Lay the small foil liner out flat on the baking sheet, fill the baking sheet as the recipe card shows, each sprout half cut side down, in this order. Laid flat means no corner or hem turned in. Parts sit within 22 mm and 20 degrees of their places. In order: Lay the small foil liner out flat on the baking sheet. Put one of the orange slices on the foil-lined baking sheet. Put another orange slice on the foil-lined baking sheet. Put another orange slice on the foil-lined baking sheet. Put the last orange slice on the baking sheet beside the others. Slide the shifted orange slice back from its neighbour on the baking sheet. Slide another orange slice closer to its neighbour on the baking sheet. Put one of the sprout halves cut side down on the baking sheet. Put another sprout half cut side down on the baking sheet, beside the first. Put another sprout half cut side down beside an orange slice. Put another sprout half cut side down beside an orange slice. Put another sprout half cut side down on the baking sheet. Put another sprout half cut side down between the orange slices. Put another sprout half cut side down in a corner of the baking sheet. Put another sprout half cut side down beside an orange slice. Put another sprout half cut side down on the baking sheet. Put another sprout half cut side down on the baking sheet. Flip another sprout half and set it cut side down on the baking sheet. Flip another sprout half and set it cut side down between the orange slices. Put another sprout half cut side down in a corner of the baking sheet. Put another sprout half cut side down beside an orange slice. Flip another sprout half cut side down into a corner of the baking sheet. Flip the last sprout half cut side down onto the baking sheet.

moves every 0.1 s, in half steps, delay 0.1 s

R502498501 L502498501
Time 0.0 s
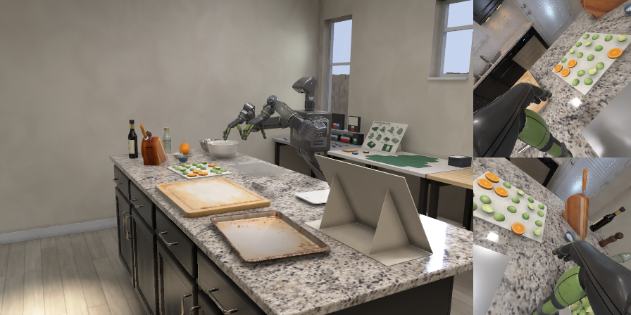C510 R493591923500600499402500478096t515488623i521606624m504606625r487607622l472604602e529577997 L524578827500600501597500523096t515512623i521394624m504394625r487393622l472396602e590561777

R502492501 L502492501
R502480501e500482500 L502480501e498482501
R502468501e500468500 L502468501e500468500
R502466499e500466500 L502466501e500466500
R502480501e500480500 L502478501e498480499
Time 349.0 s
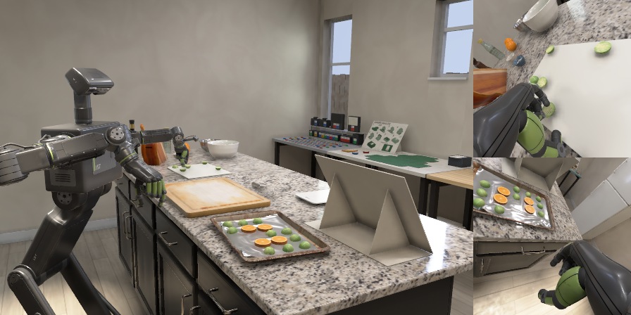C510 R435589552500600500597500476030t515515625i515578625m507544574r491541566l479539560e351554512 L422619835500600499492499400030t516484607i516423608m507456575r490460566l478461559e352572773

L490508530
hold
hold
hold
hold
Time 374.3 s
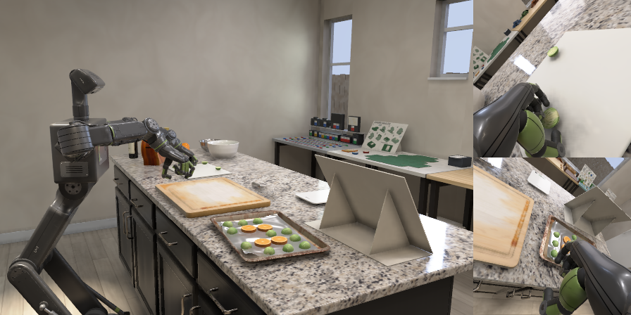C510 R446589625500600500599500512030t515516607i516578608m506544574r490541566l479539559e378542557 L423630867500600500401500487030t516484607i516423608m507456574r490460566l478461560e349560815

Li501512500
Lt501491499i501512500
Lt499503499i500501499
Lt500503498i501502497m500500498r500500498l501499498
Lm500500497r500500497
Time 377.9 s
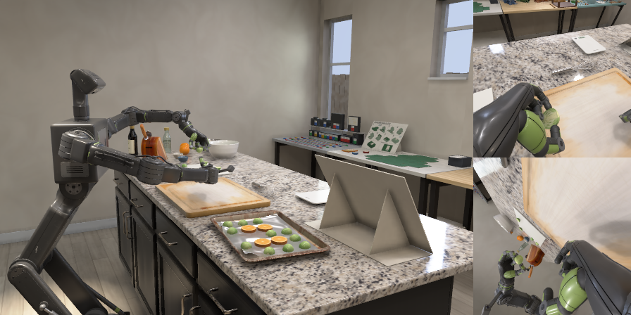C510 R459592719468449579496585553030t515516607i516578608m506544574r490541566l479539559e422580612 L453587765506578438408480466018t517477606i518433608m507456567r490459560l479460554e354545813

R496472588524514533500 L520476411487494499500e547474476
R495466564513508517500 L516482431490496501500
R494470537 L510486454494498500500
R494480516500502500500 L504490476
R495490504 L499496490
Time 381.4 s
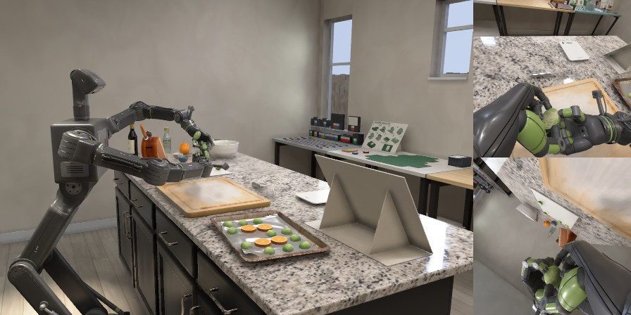C510 R459577747491429570483570569021t516521606i517570608m506544568r490541560l479540554e422584633 L459582743509571430410476465018t518477606i518433608m507456567r490458559l479460554e365539807

Lt500504500i500497500r500501501
Lt498505501i500495500
Lt497508501i499490499m500500503r500500502l500500502
Ri500498499m500500501l500499501 Lt498503500i498492500m500500505r500500504
Li499496499m500500506r500500504
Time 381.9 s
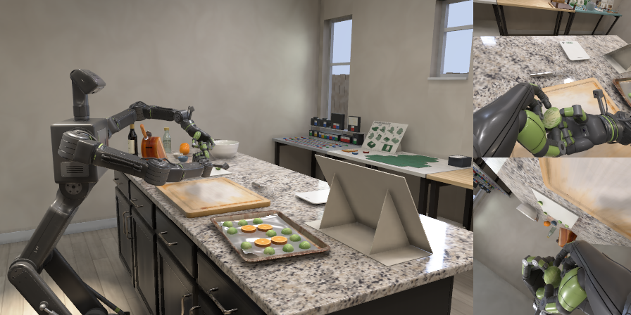C510 R459577746491429570483570569021t516521606i517569607m506544566r490541559l479541553e422584633 L459582744509571430410476464026t517483607i518427608m507456567r491459560l479460554e365539807

R496500495t500502500i501496500 Li499500500r500500504l500500502
R498514480 L498492501m500500503
R503530460i501496499 L497490505i500499500l500500502
R508538425495498497500t500502499 L496486507i500499500
R510534395490496493500i500496498m500500499 L495482512l500500501
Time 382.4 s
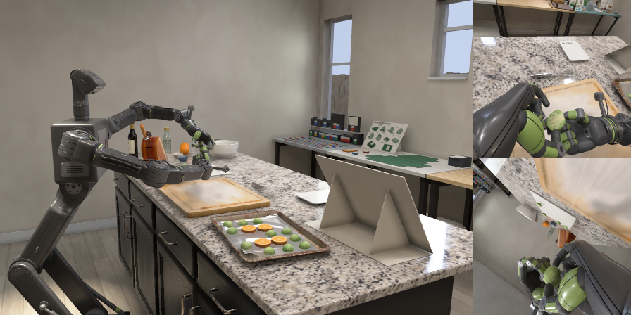C510 R460581743491429570483570569020t517522607i517569608m506544567r490542559l478540554e422586630 L459581744509571430410476464029t516484607i516423607m507456574r491459565l478460557e365539807

R513524378482496487500 L492480517l501501502
R515512371472494483500e500444406 L487480520
R514504367465492479500e499422409 L478482525l500501501
R515502369464490475500 L472488527502500499500r499500501
R515502369461490474500 L468498526508504500500
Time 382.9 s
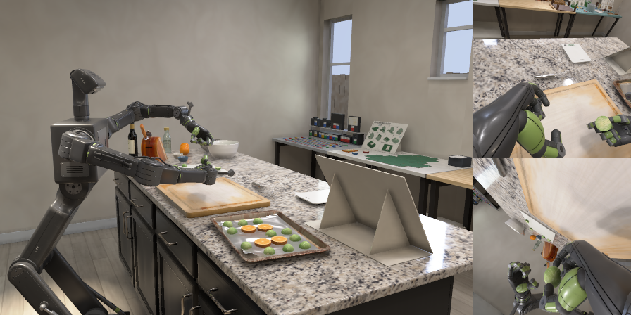C510 R464588711481447583490585552020t517522607i517569608m506544566r490542559l478540554e421576605 L456577750509571430410476464029t516484607i516422607m507456574r491459565l479461559e360540809

R515502369457490473500 L467502522516506499500
R514500367454490471500e481426449 L467506516520508498500
R513498370454490471500 L472508510522510498500
R506492369452488470500 L475508507523510500500l501500500
R500488375449488469500 L474508505523510500500
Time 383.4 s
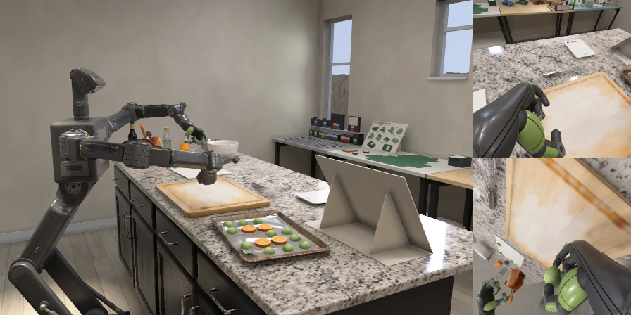C510 R468591673464494593513598512019t517522607i517569608m506544566r490542559l478540554e414555585 L448579756505581442407482467029t516484607i516422607m507456574r490460566l478461559e353541812

R500476404448488469500 L476506505523510500500
R505474430447488467500e485428498 L476508505525510499500
R527488428447488467500 L477508507524510497500
R549506409449490469500 L477508507522508498500e494494500
R558516398449490469500 L479508506523508500500e496490499
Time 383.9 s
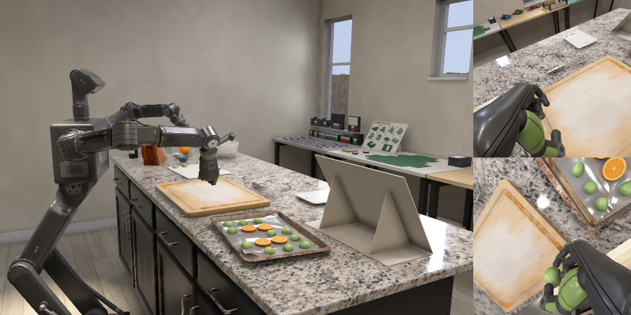C510 R470589650461543582539588473019t517522607i517569608m506544566r490542559l478540554e410541582 L442581758502591459405489472029t516484607i516422607m507456574r490459566l479461559e352541812

R559520394449488469500 L480508504523510500500e498492499
R559522394452488470500 L478510502523510500500
R558522398452490470500 L476508503520508498500
R558522398454492469500 L476508505520508498500
R558522398454490471500 L479508506518508499500
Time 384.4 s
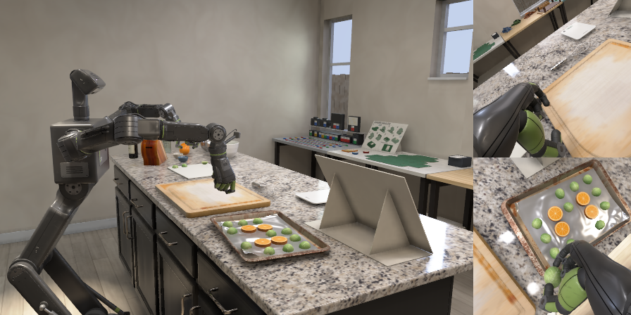C510 R487597621472582550563555445019t517522607i517569608m506544566r490542559l478540554e411538586 L436585760500598478402495479029t516484607i516422607m507456574r490459566l479461559e350540812

R558526398457490473500 L480508504516508499500
R558530398459492474500 L482508503515506500500
R559532400464492475500e514540504 L482506503515504500500
R556538405467492478500e515550508 L485506504512504499500
R541552426475496484500e516550514 L487506504508504500500
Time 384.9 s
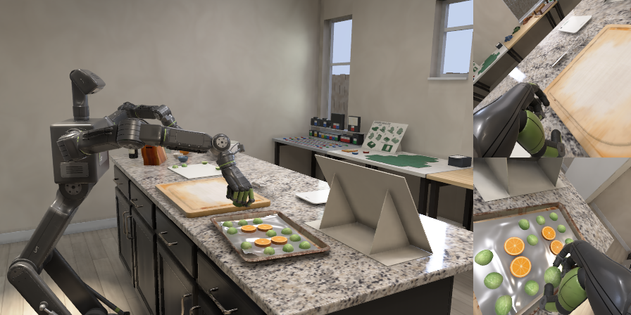C510 R506606589493599511577512438019t517522607i517569608m506544566r490542559l478540554e414546587 L431587762500600495401499485029t516484607i516422607m507456574r490459566l479461559e348540813

R526564453484498488500 L487504504506504500500
R512560478491498492500 L487502504506502500500
R505544495t498502499l500501499 L490502503504502499500
R500520500 L494500500502502499500
hold
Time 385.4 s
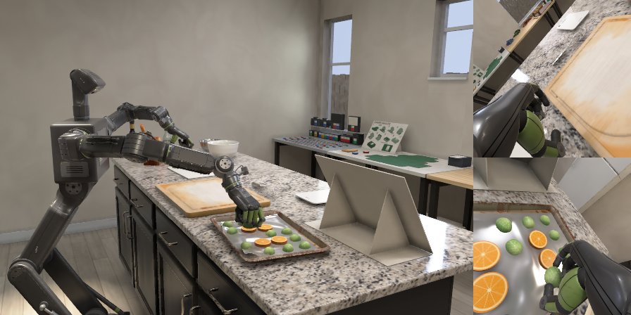C510 R511620579499600500579501439019t517522607i517569608m506544566r490542559l478540554e417554589 L429589763500600500401500487029t516484607i516422607m507456574r490459566l479461559e347541813

R498498501 L496498501
hold
R497500503
R497510503
R496524501
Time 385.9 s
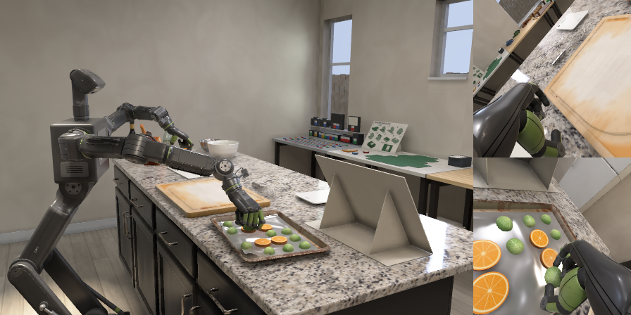C510 R511621580500600500579500439019t516522607i517569608m506544566r490542559l478541553e417554589 L429589763500600500401500488029t516484607i516422607m507456574r490459566l479461559e347541813

R496536501
R496538501499500498500
R497530503
R497520503t500501499i501497499 L498498499
R496508501i500499500
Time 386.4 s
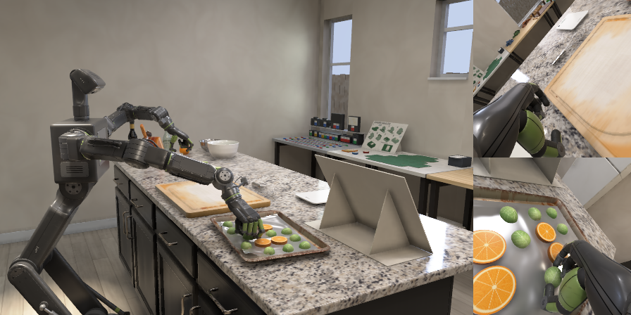C510 R511630580501600500579499439019t516522607i517569608m506544566r490542559l478541553e418559591 L429589763500600500401500488029t516484607i516422607m507456574r490459566l479461559e347541813

Rt500499500i500501501
Rt499496500i499504500
Rt498495500i499506500
Rt499497500
Rt500499500
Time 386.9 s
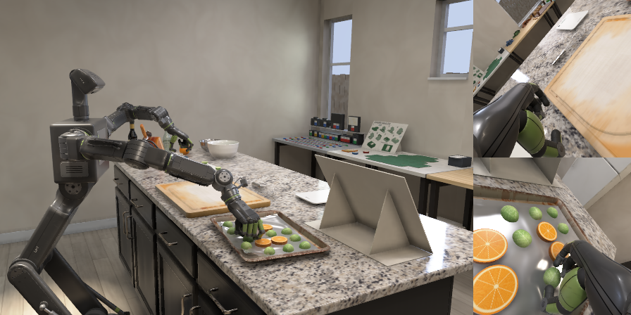C510 R511630580501600500579499439023t515519607i517571607m506544566r490542559l478541553e418559591 L428589763500600500401500488029t516484607i516422607m507456574r490459566l479461559e347541813

R496504499i500503502
R496500499i499503502
R496482499
R496458499t500498500i499507501m500500502r500500502l500500501
R489426505i499504500m500500505r500499504l501498503
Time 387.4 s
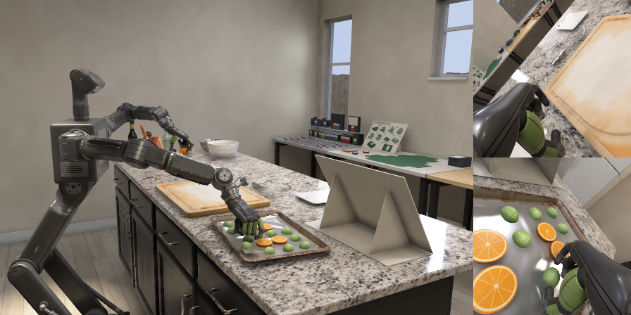C510 R511628580501600500579499439027t515518607i516576608m506544566r490542559l478541553e417558590 L429589763500600500401500488029t516484607i516422607m507456574r490459566l479461559e347541813

R475408513500496500500i500502499m500500506r500499505
R454412528500488500500i500499499m500500505r500499505l500500502e460446449
R437428541501480502500t501500500m500500503r500500502l500500502e448458440
R425448550501476502500i500499500m500500502r500500502
R418462555500472500500l501499503
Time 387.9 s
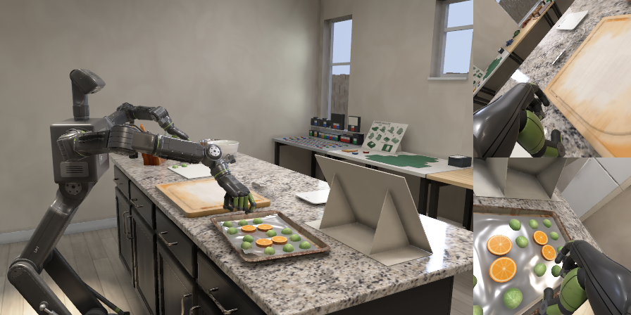C510 R501608587501600500585499447030t516516607i516579607m506544573r490540565l478540557e408545579 L428589763500600500401500488029t516484607i516422607m507456574r490459566l479461559e347541813

R416470557501468502500l500500502
R416472557501468502500
R416472557501468502500l500500501
R415472558501466502500
R416472557501466502500
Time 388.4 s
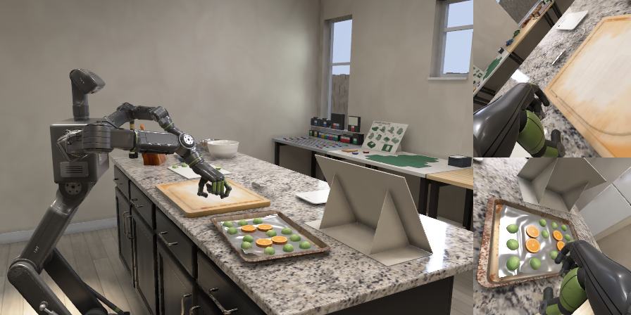C510 R478600603501600499596499474030t516516607i516578608m506544574r490540566l479539559e393542565 L429589763500600500401500488029t516484607i516422607m507456574r490459566l479461559e347541813

R416472557501466502500
R415472558501468502500
R416472557501470502500
R424474553501474502500e473496487
R430476547501478502500
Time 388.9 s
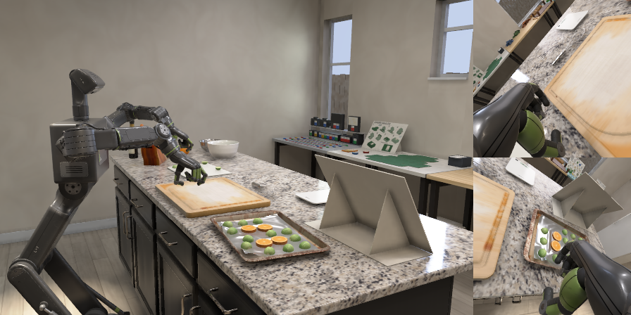C510 R456593618502600499600499503030t516516607i516578608m506544574r490540566l479539560e382544558 L429589763500600500401500488029t516484607i516422607m507456574r490459566l479461559e347541813

R446482536501486502500
R463488525501492502500
R481494514
R493496504501498502500
hold
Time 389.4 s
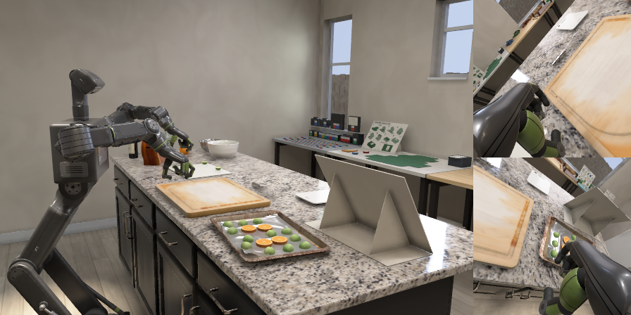C510 R446589625501600500599499512030t516516607i516578608m506544574r490540566l479539560e379543557 L429589763500600500401500488029t516484607i516422607m507456574r490459566l479461559e348541813

hold
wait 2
R498498501
hold
R499498502
hold
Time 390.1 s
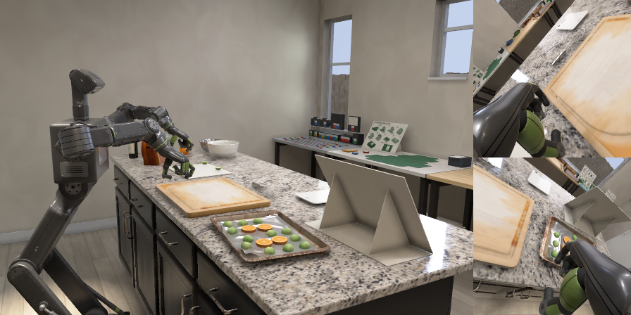C510 R446589625500600500599500513030t516516607i516578608m506544574r490540566l479539560e379543557 L429589763500600500401500488029t516484607i516422607m507456574r490459566l479461559e347541813

hold
R498498499
R508502491
R524510481500502500500
R545518467500504500500
R562526455500508500500
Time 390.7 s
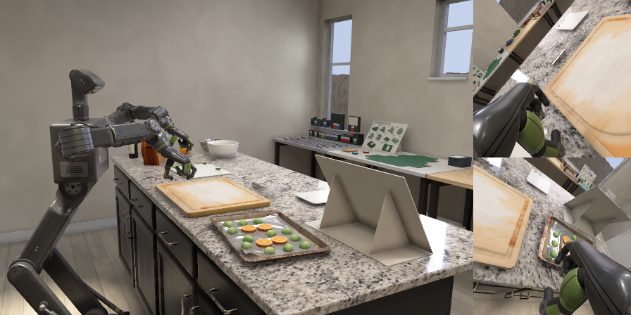C510 R448590623500600500599500512030t516516607i516578608m506544574r490540566l479539560e380543557 L428589763500600500401500488029t516484607i516422607m507456574r490459566l479461559e347541813

R573532448502510499500
R578534445502510499500
R578532445499510498500e527496515
R578532445499510498500
R578532445499512498500
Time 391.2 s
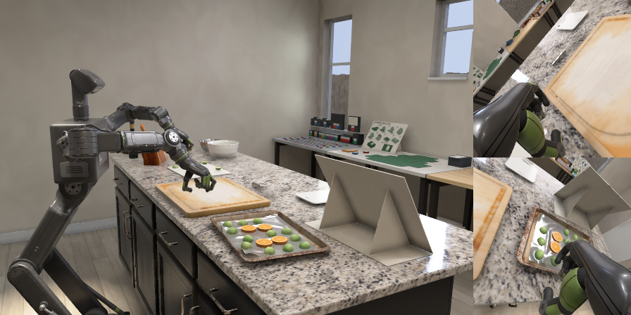C510 R468599610500600500600500504030t516516607i516578608m506544574r490540566l479539560e385544559 L429589763500600500401500488029t516484607i516422607m507456574r490459566l479461559e347541813

R578534445499512498500
R578532445499512498500
R578532445499512498500
R578532445499512498500
R578532445499510498500
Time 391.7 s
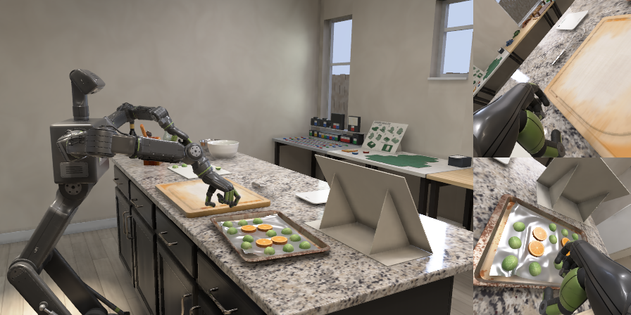C510 R490609595500600500600501493030t516516607i516578608m506544574r490540566l479539560e396546567 L429589763500600500401500488029t516484607i516422607m507456574r490459566l479461559e347541813

R575534448499508498500
R568534454
R552532464499502498500
R530530481499502498500
R512520492
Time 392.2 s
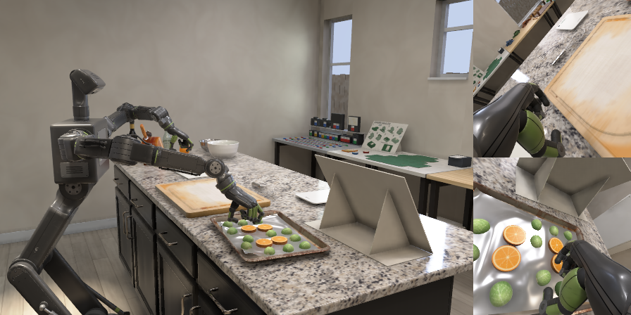C510 R509618581499600500599501487030t516516607i516578608m506544574r490540566l479539560e410555580 L429589763500600500401500488029t516484607i516422607m507456574r490459566l479461559e347541813

hold
hold
R496498501
hold
R498506501t500502500i500498500
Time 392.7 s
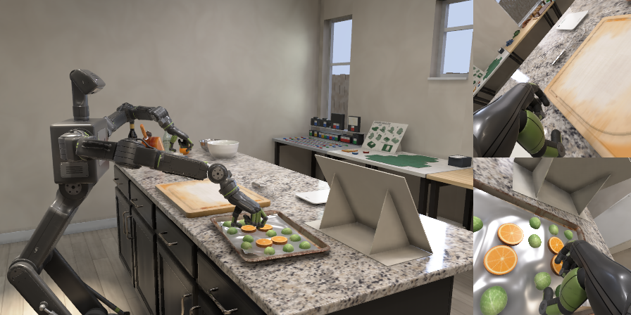C510 R511621580500600500599500486030t516516607i516578608m506544574r490540566l479539560e412558582 L428589763500600500401500488029t516484607i516422607m507456574r490459566l479461559e347541813

R498516499t500504499i500496499m500500497r500500497l500500498
R498528499t500502500i500498500m500500501r499500500l501500500
R498538499m500500501r500500501
R496536499t500499500l500500501
R496526499
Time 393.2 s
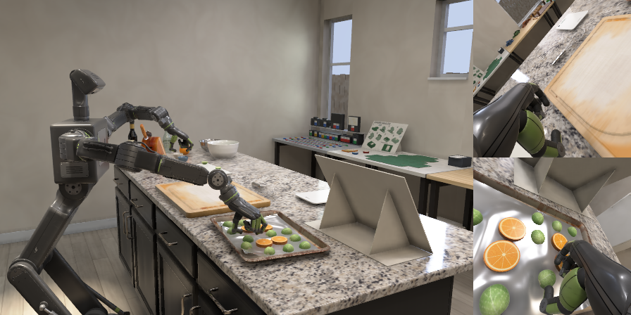C510 R511627580500600500599500486026t516519607i516575608m506544574r490540565l479539559e413561583 L429589763500600500401500488029t516484607i516422607m507456574r490459566l479461559e347541813

R498512499
R498504501
R496500501
Ri500501500
Rt501511500i501488500
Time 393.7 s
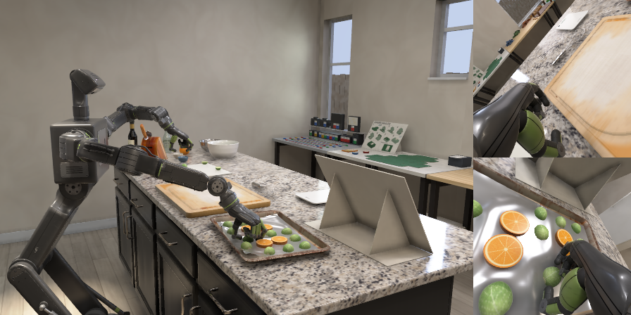C510 R511631580500600500599500486026t516518606i516575607m506544574r490540566l479539560e413563584 L428589763500600500401500488029t516484607i516422607m507456574r490459566l479461559e347541813

Ri501488500
Ri501488501
Rt500496500i500499500
Rt500499498i501496498m500500498r500500498l500500498
Rt500500498m500500497r500500497l501500497
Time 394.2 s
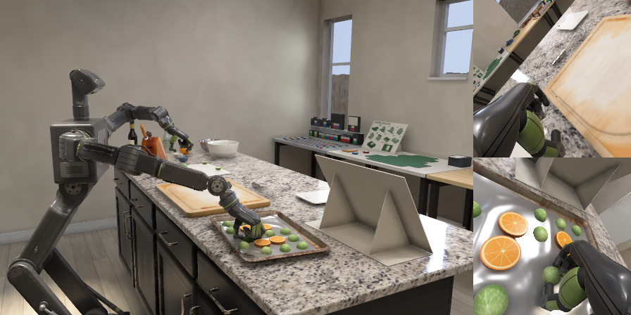C510 R511631580501600500599499486018t517523608i517569609m506544574r490540566l479539560e413563584 L428589763500600500401500488029t516484607i516422607m507456574r490459566l479461559e347541813

Rt500503499i501496499
Rm500500497r500500497l501501497
Rm500500497r500500497
Ri500496499m500500497l500500498
Rt499503499i500495499m500500497r500501498l500501498
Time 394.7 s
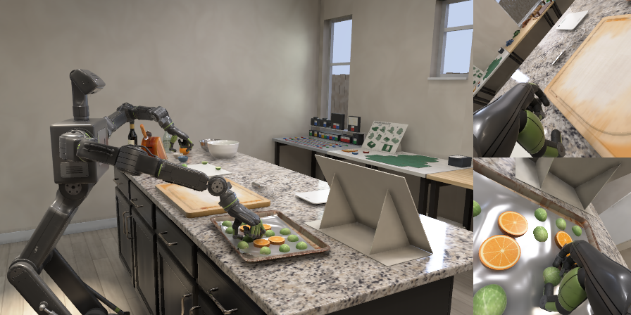C510 R511631580500600500599500486018t517523607i518568608m506544570r490540562l479540556e413563584 L429589763500600500401500488029t516484607i516422607m507456574r490459566l479461559e347541813

hold
hold
Rt500503499m500500499r499501499
R498502501
R502502499
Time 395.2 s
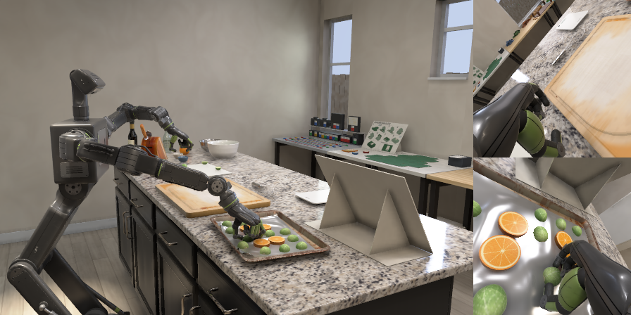C510 R511631580500600500599500486018t517523607i517568608m506544567r490541560l479541554e413563584 L429589763500600500401500488029t516484607i516422607m507456574r490459566l479461559e347541813

R504502501500498500500
R506502500
R507502502500498500500
R505502505500498500500e506520513
R502502501e498528507
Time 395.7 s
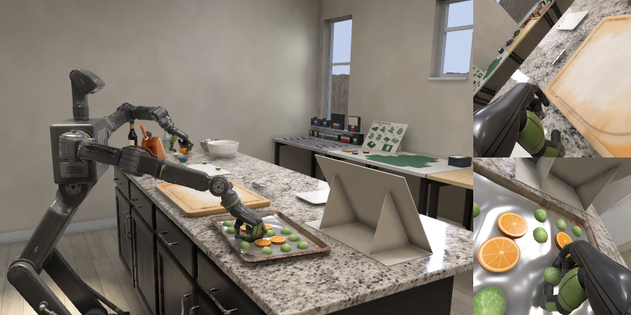C510 R513631580501600500599499488018t517523607i517568608m506544567r490542560l479541554e415565586 L429589763500600500401500488029t516484607i516422607m507456574r490459566l479461559e347541813

Re497522503
R497502497
hold
hold
hold
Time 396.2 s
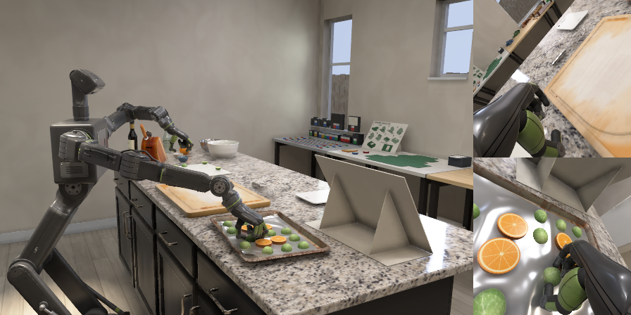C510 R513631580501600500599499488018t517523607i517568608m506544567r490542560l479541554e414569587 L428589763500600500401500488029t516484607i516422607m507456574r490459566l479461559e347541813

hold
hold
hold
hold
hold
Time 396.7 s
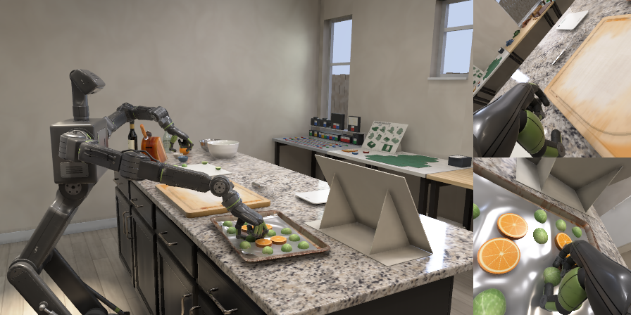C510 R513631580501600500599499488018t517523607i517568608m506544567r490542560l479541554e414569587 L429589763500600500401500488029t516484607i516422607m507456574r490459566l479461559e347541813

hold
hold
hold
hold
hold
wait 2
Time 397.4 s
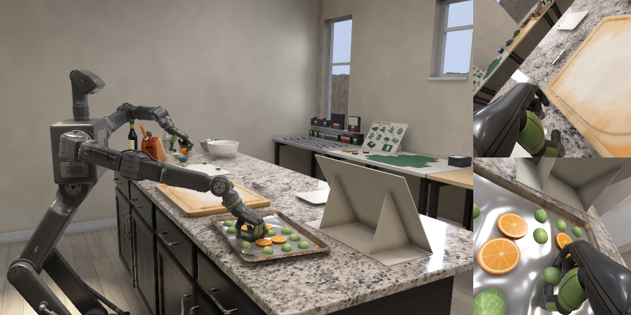C510 R513631580501600500599499488018t517523607i517568608m506544567r490542560l479541554e414569587 L429589763500600500401500488029t516484607i516422607m507456574r490459566l479461559e347541813

hold
hold
hold
hold
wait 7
R496486501500504500500
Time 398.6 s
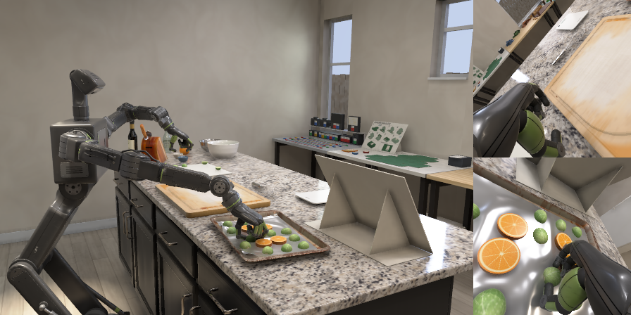C510 R513631580501600500599499488018t517523607i517568608m506544567r490542560l479541554e414569587 L429589763500600500401500488029t516484607i516422607m507456574r490459566l479461559e347541813

R499474504500508500500
R503472512499518498500
R506482521500528500500
R510492528500532500500
R511500530500530500500
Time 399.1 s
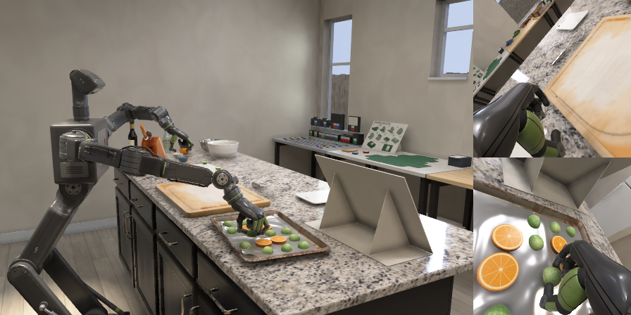C510 R515627583501600500596499472018t517523607i517568608m506544567r490542560l479541554e415565587 L429589763500600500401500488029t516484607i516422607m507456574r490459566l479461559e347541813

R508510521500518500500
R503516512t500502499i501496499
R499512502t500501500i500499500
Rt500499500i500501500
R496498499t499496500i499503500
